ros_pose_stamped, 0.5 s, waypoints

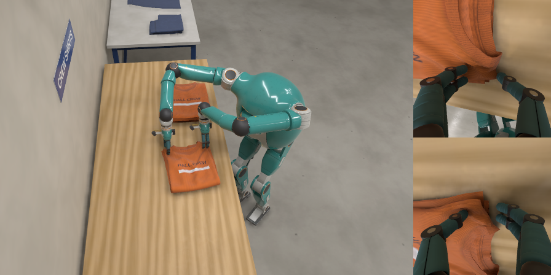R 515 -298 821, 8 9 -99, -60 -79 -12, 50, tips 0 -34 146, 12 33 146, -12 33 146. L 341 -175 831, 10 12 -99, -60 -79 -16, 52, tips 0 35 146, 12 -34 147, -12 -34 147. Base. Camera 1420 797 2375, -52 -46 -72, -68 73 3
right_pose: {position: {x: 0.5152, y: -0.2976, z: 0.8207}, orientation: {x: -0.946, y: 0.318, z: -0.025, w: 0.057}}
right_gripper: {position: 0.0502}
right_thumb: {thumb_x: 0.0000, thumb_y: -0.0343, thumb_z: 0.1461}
right_index: {index_x: 0.0115, index_y: 0.0332, index_z: 0.1464}
right_middle: {middle_x: -0.0115, middle_y: 0.0328, middle_z: 0.1463}
left_pose: {position: {x: 0.3411, y: -0.1754, z: 0.8310}, orientation: {x: -0.945, y: 0.318, z: -0.028, w: 0.075}}
left_gripper: {position: 0.0522}
left_thumb: {thumb_x: 0.0000, thumb_y: 0.0355, thumb_z: 0.1459}
left_index: {index_x: 0.0115, index_y: -0.0338, index_z: 0.1469}
left_middle: {middle_x: -0.0115, middle_y: -0.0337, middle_z: 0.1466}
base: {forward: 0.0000, left: 0.0000, turn_left: 0.000}

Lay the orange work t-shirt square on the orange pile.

right_pose: {position: {x: 0.5162, y: -0.2977, z: 0.8187}, orientation: {x: -0.944, y: 0.322, z: -0.028, w: 0.068}}
right_gripper: {position: 0.0497}
right_thumb: {thumb_x: 0.0000, thumb_y: -0.0334, thumb_z: 0.1452}
right_index: {index_x: 0.0115, index_y: 0.0330, index_z: 0.1464}
right_middle: {middle_x: -0.0115, middle_y: 0.0339, middle_z: 0.1464}
left_pose: {position: {x: 0.3419, y: -0.1751, z: 0.8189}, orientation: {x: -0.945, y: 0.318, z: -0.028, w: 0.076}}
left_gripper: {position: 0.0520}
left_thumb: {thumb_x: 0.0000, thumb_y: 0.0350, thumb_z: 0.1451}
left_index: {index_x: 0.0115, index_y: -0.0342, index_z: 0.1470}
left_middle: {middle_x: -0.0115, middle_y: -0.0345, middle_z: 0.1469}
base: {forward: 0.0000, left: -0.0001, turn_left: 0.000}
